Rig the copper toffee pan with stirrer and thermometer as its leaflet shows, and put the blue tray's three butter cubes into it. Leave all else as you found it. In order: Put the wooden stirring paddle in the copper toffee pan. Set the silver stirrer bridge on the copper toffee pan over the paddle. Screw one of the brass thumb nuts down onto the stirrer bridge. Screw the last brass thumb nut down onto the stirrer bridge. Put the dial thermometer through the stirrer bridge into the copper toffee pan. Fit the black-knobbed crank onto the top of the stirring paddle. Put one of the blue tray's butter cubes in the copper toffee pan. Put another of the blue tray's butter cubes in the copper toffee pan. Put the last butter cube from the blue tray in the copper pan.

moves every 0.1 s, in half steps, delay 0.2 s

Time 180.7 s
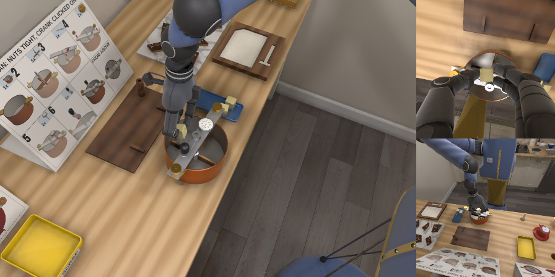C558 R488689372498599490532510594025t500478676i515524678m485526677e580575437

hold
R501498497i500495499
hold
hold
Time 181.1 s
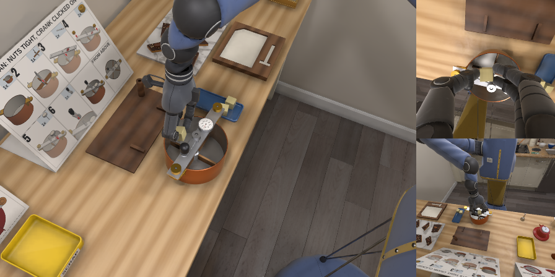C558 R488689372498599490532511594026t500477676i515524678m485526678e580575437

R502512495497498503500
R502524495493496505500
R503524497493498505500
R503516497
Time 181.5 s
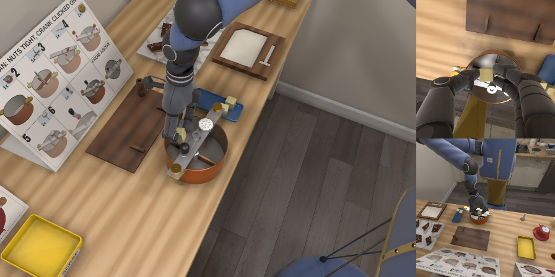C558 R488692372496599487530513594026t500477676i515524678m485527678e581578440

R501522497498500501500
R500534496
R501542497
R503542497
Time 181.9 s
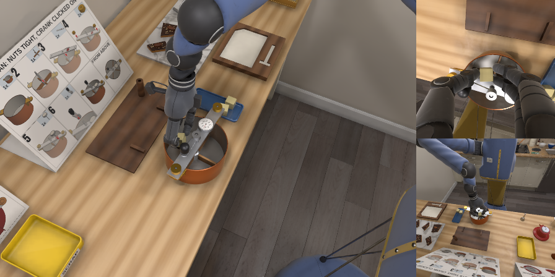C558 R488698372495599485530516594026t500477676i515524678m485526678e581583442

R503534497t500506498i500493497
R501524497t500504499i500497499
R501520497m500497499
R501518497
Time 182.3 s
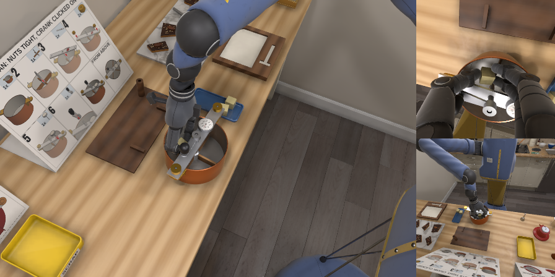C558 R489707372495599485530516594022t500479676i515521677m485526678e579588443

R501510497
hold
hold
hold
